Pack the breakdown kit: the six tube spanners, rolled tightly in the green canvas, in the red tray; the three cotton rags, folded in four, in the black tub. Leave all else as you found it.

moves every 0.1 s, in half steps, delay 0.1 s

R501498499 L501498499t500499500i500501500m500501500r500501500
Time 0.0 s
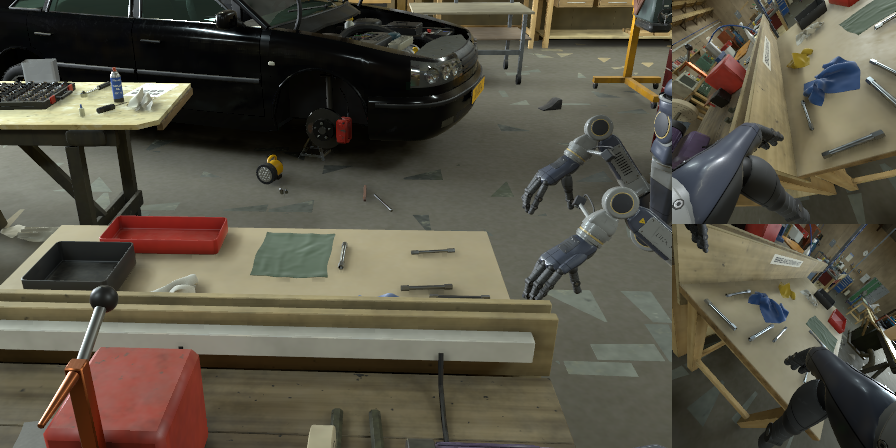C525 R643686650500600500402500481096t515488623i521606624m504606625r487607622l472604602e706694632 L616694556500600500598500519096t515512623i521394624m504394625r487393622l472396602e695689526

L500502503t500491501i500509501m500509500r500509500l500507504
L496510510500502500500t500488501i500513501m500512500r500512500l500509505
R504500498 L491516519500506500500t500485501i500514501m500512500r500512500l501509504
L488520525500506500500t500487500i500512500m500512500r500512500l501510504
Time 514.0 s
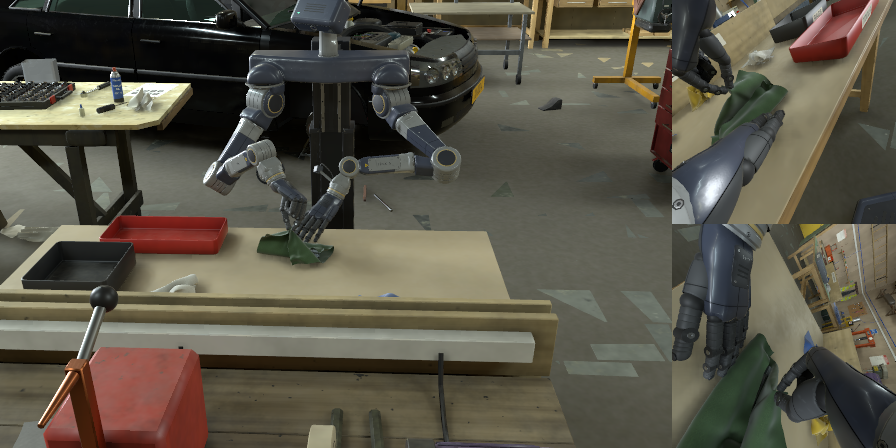C525 R466715686487591460595500470000t515540623i516554624m507545563r489543556l478542551e404705762 L483739724487598511562499579029t555396575i527357597m504347602r483355598l461377585e585685734

hold
L500500500
hold
L499500499
L498500496
hold
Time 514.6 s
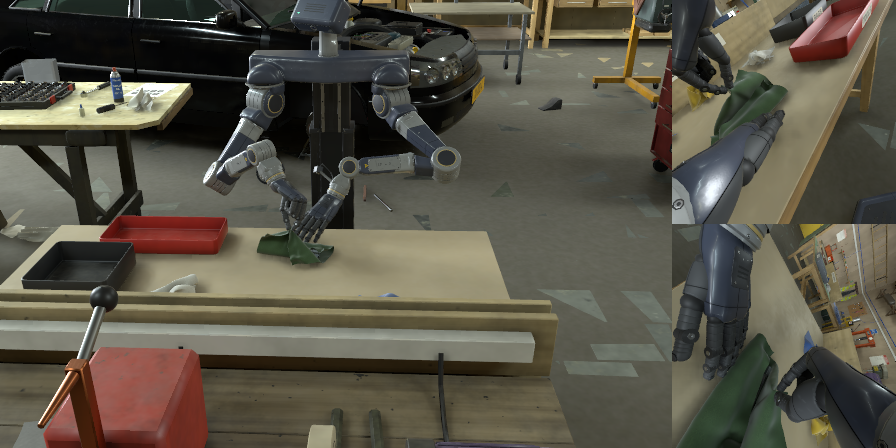C525 R466715686487591460595500470000t515540623i516554624m507545563r489543556l478542551e404705762 L483739724487598511562499579029t555396575i527357597m504347602r483355598l461377585e585685734

L500500497
L498498496m501500500
L498498496
L498498496r499500499
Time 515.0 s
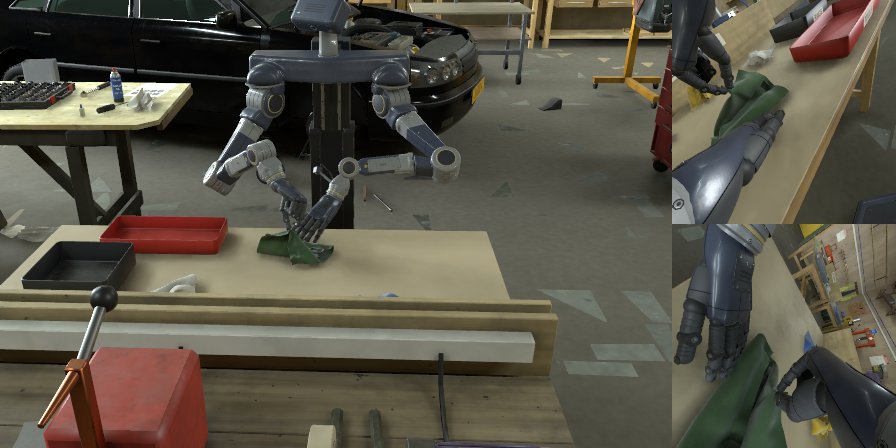C525 R466715686487591460595500470000t515540623i516554624m507545563r489543556l478542551e404705762 L483739723487598511562499579029t555396575i527357597m505347602r483355598l461377585e585685733

L498498496
L500498497
L500498497
L498498496m499499499
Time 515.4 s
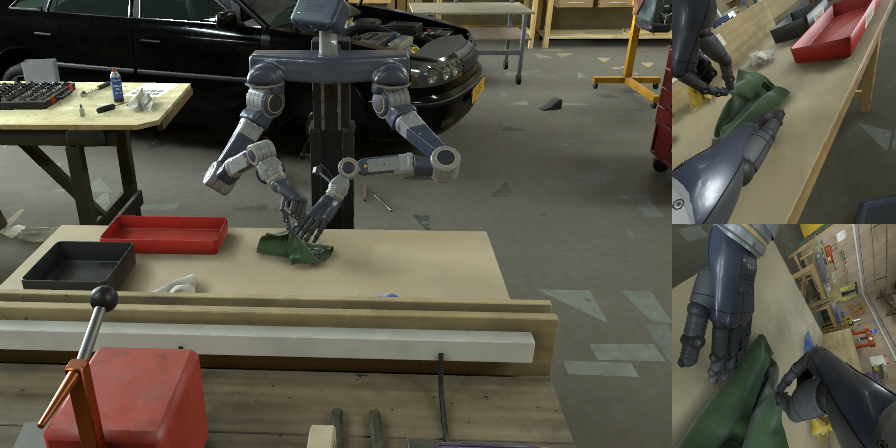C525 R466715686487591460595500470000t515540623i516554624m507545563r489543556l478542551e404705762 L482739722487598511562500579029t555396575i527357597m505347603r483356598l461377585e585685733

L498496496r498499499
hold
L499498499
L499498499m500499499r499500500
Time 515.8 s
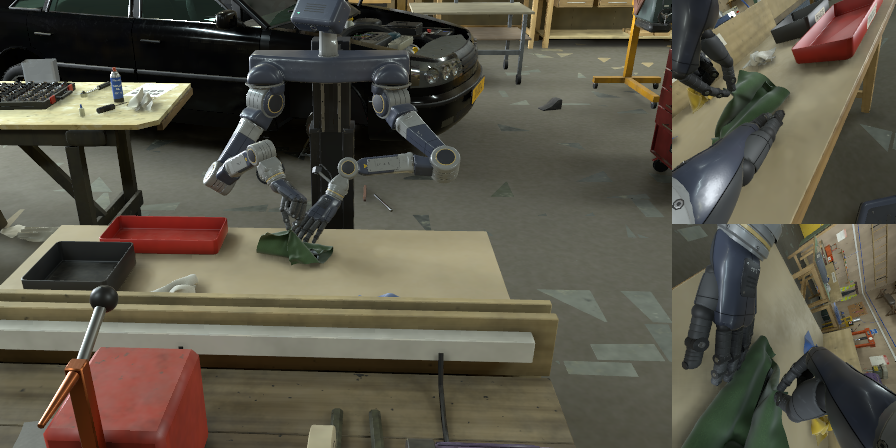C525 R466715686487591460595500470000t515540623i516554624m507545563r489543556l478542551e404705762 L482739721487598511562499579029t555396575i527357597m504347602r482356597l461377585e584684732

hold
Lm500499498
Lr500500501
hold
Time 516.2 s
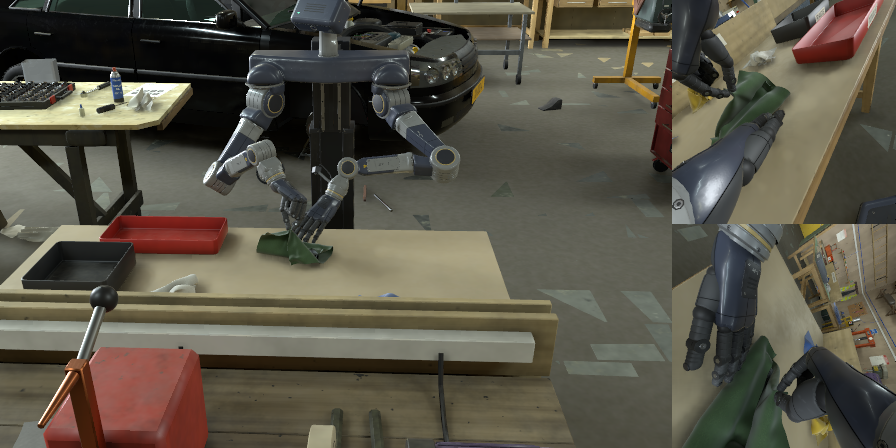C525 R466715686487591460595500470000t515540623i516554624m507545563r489543556l478542551e404705762 L482738721487598511562499579029t555396575i527357597m504347602r482356598l461377585e584684732

Lm500499499r500499500
Lr500501500
Lr500499499
Lr500500499
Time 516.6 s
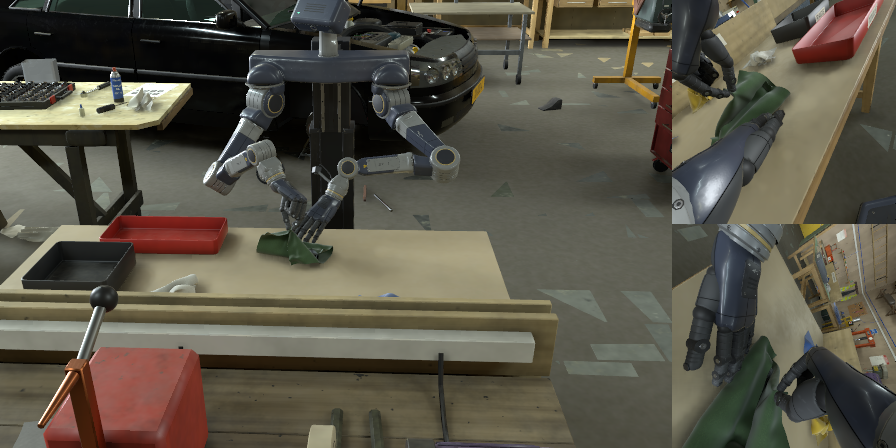C525 R466715686487591460595500470000t515540623i516554624m507545563r489543556l478542551e404705762 L482738721487598511562499579029t555396575i527357597m504347602r482357600l461377585e584684732

Lr500500499
Lr500499498
hold
hold
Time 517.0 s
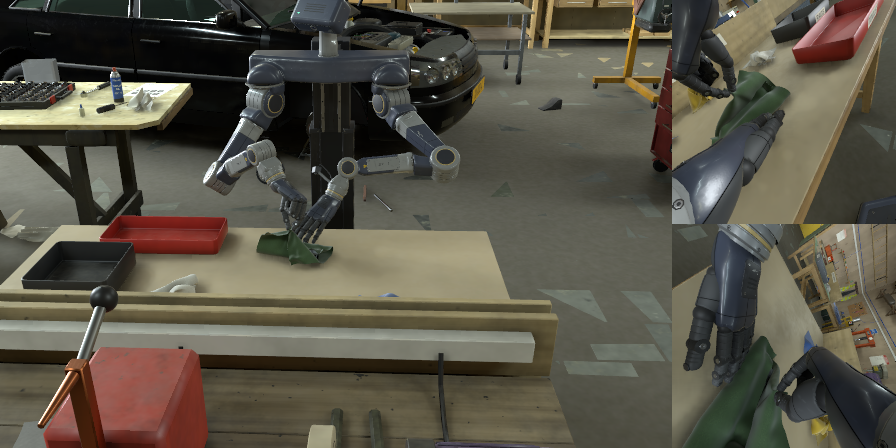C525 R466715686487591460595500470000t515540623i516554624m507545563r489543556l478542551e404705762 L482738721487598511562499579029t555396575i527357597m504347602r482356598l461377585e584684732

hold
Lm500498498
hold
hold
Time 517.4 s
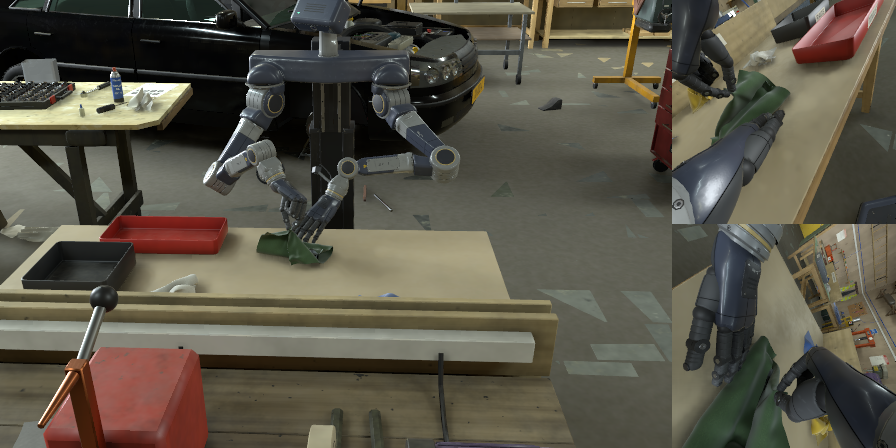C525 R466715686487591460595500470000t515540623i516554624m507545563r489543556l478542551e404705762 L482738721487598511562499579029t555396575i527357597m504347602r482355597l461377585e584684732

hold
hold
hold
hold
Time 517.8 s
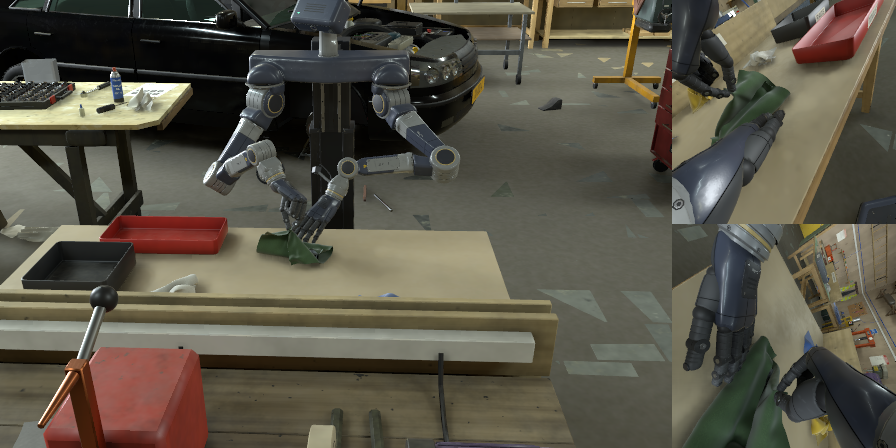C525 R466715686487591460595500470000t515540623i516554624m507545563r489543556l478542551e404705762 L482738721487598511562499579029t555396575i527357597m504347602r482355597l461377585e584684732

hold
hold
hold
hold
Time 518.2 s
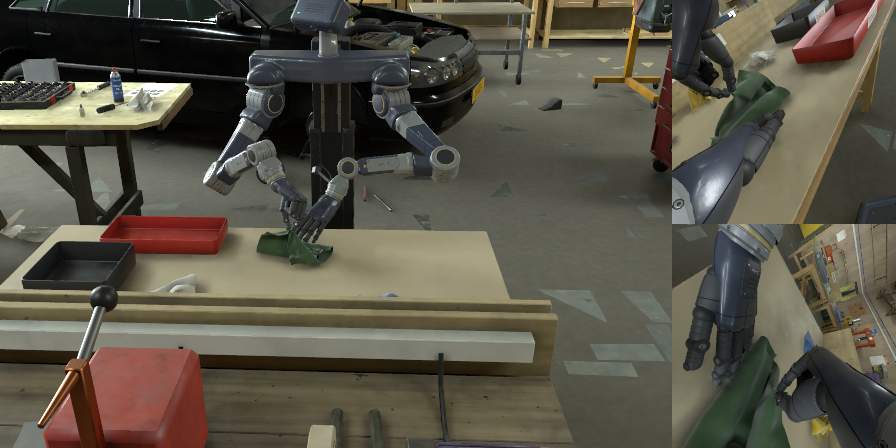C525 R466715686487591460595500470000t515540623i516554624m507545563r489543556l478542551e404705762 L482738721487598511562499579029t555396575i527357597m504347602r482355597l461377585e584684732

hold
hold
hold
hold
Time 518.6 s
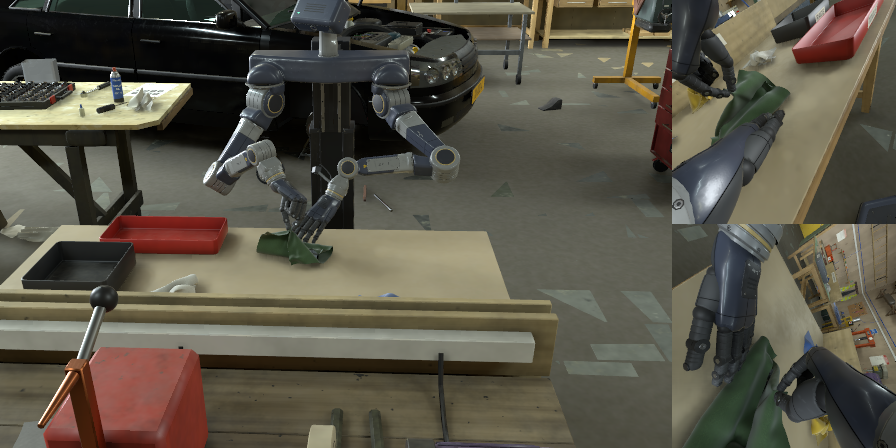C525 R466715686487591460595500470000t515540623i516554624m507545563r489543556l478542551e404705762 L482738721487598511562499579029t555396575i527357597m504347602r482355597l461377585e584684732

hold
hold
hold
hold
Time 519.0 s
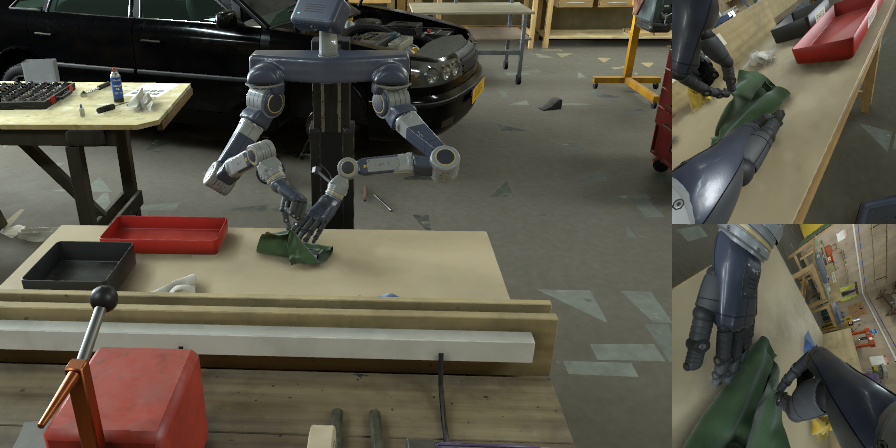C525 R466715686487591460595500470000t515540623i516554624m507545563r489543556l478542551e404705762 L482738721487598511562499579029t555396575i527357597m504347602r482355597l461377585e584684732

hold
hold
hold
hold
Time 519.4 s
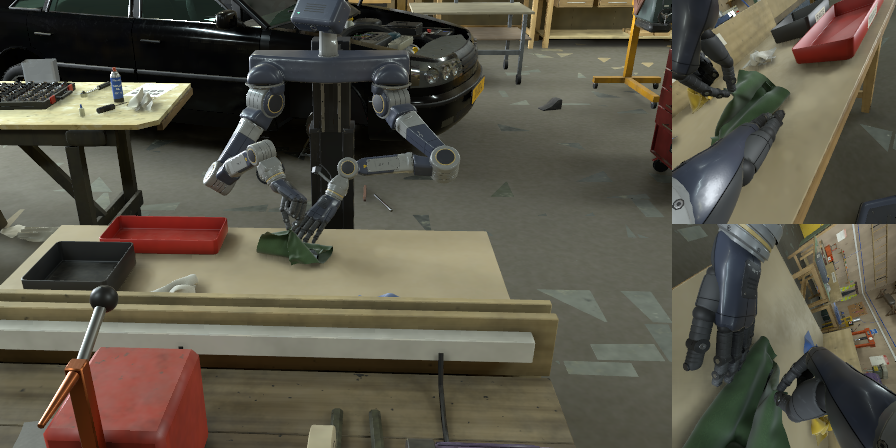C525 R466715686487591460595500470000t515540623i516554624m507545563r489543556l478542551e404705762 L482738721487598511562499579029t555396575i527357597m504347602r482355597l461377585e584684732

hold
hold
hold
hold
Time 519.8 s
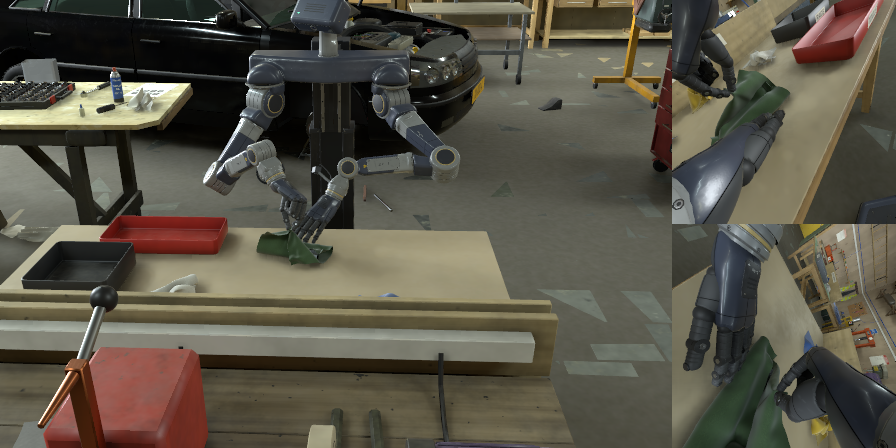C525 R466715686487591460595500470000t515540623i516554624m507545563r489543556l478542551e404705762 L482738721487598511562499579029t555396575i527357597m504347602r482355597l461377585e584684732

hold
hold
hold
hold
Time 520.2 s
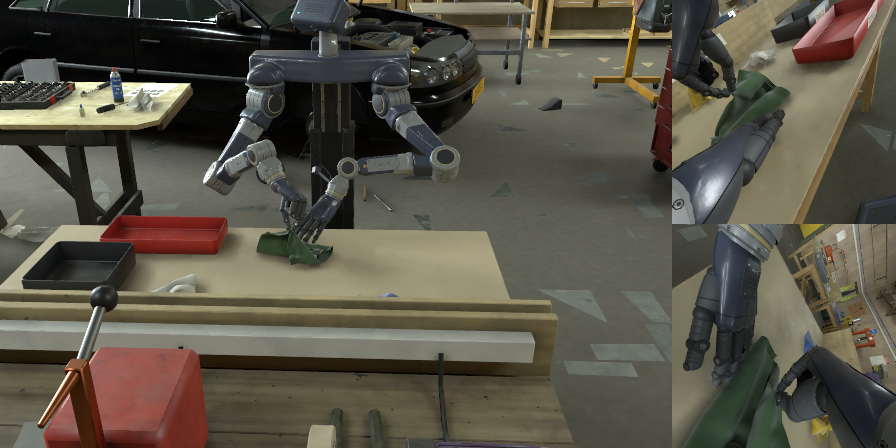C525 R466715686487591460595500470000t515540623i516554624m507545563r489543556l478542551e404705762 L482738721487598511562499579029t555396575i527357597m504347602r482355597l461377585e584684732

hold
hold
hold
hold
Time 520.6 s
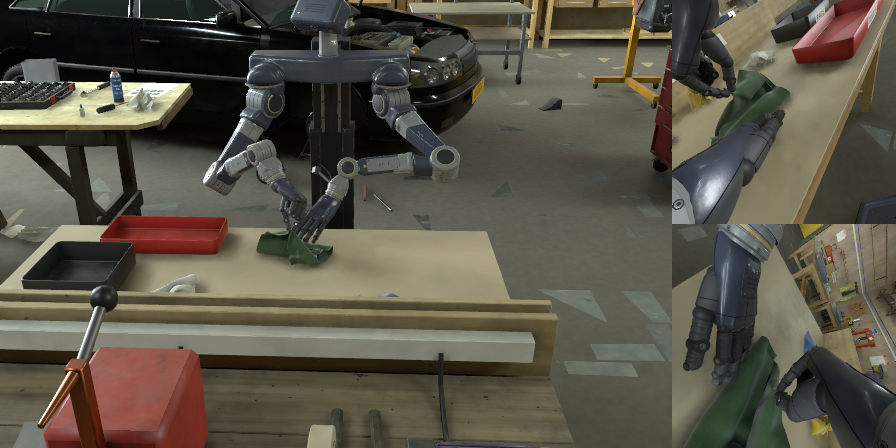C525 R466715686487591460595500470000t515540623i516554624m507545563r489543556l478542551e404705762 L482738721487598511562499579029t555396575i527357597m504347602r482355597l461377585e584684732

hold
hold
hold
hold
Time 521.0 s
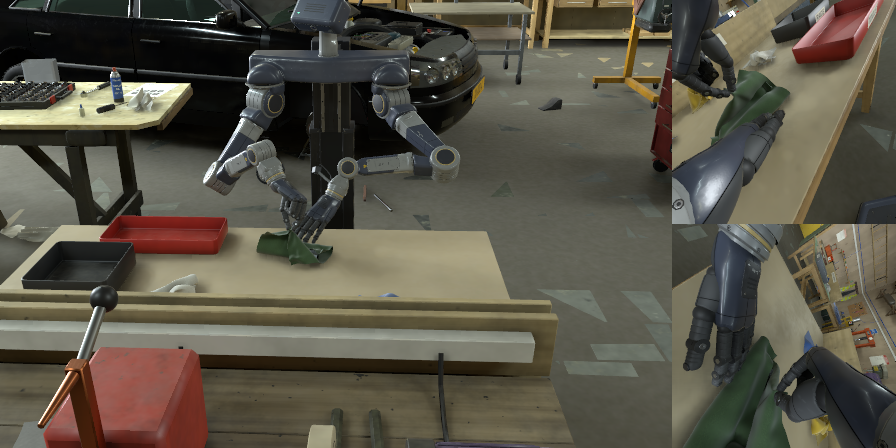C525 R466715686487591460595500470000t515540623i516554624m507545563r489543556l478542551e404705762 L482738721487598511562499579029t555396575i527357597m504347602r482355597l461377585e584684732

hold
R500498503
R502496504 L500498500
R500494506499500501500 L500498500499500501500
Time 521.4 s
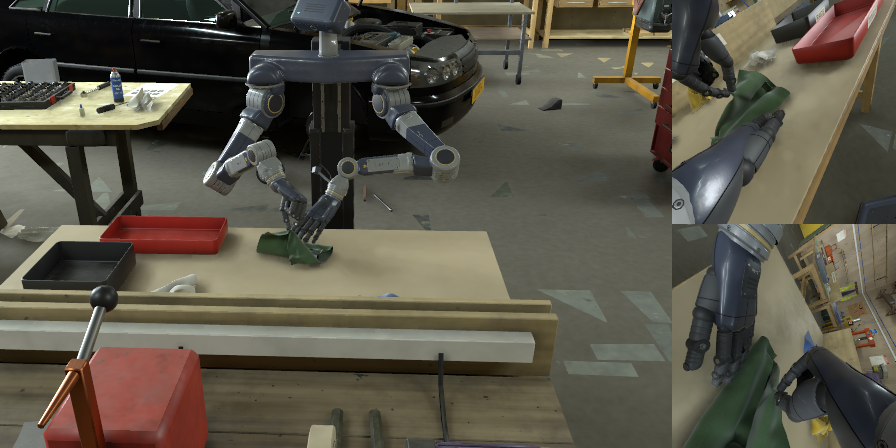C525 R466715686487591460595500470000t515540623i516554624m507545563r489543556l478542551e404705762 L482738721487598511562499579029t555396575i527357597m505347602r482355597l461377585e584684732

R500494506
R502494507 L500498500
R503494506
R502494504499498499500
